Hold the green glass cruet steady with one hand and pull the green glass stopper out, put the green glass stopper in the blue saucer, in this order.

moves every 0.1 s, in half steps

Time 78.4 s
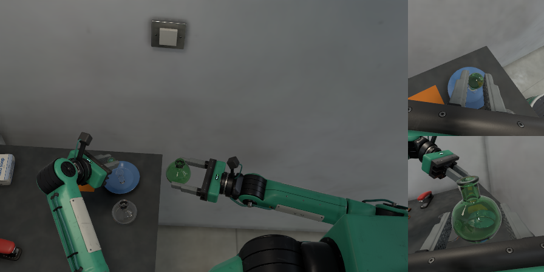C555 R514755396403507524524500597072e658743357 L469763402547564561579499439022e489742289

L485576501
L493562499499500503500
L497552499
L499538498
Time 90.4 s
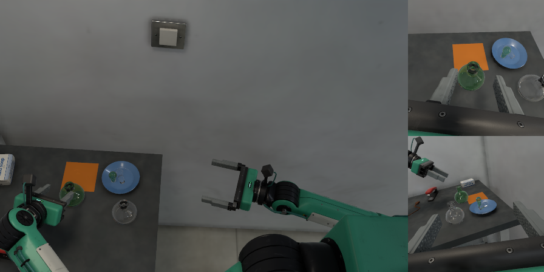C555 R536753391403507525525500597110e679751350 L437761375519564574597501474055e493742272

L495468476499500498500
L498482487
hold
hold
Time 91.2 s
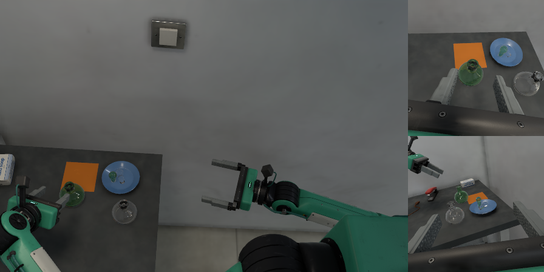C555 R536753391403507525525500597110e679751350 L437757372520564574597500474055e492740270

hold
hold
hold
hold
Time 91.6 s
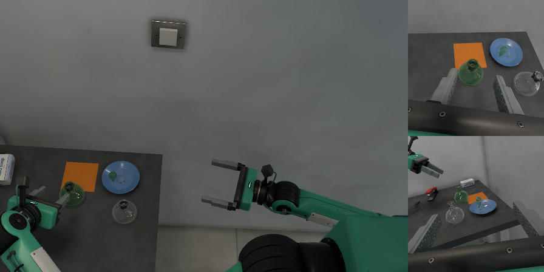C555 R536753391403507525525500597110e679751350 L437757372520564574597500474055e492740270

done
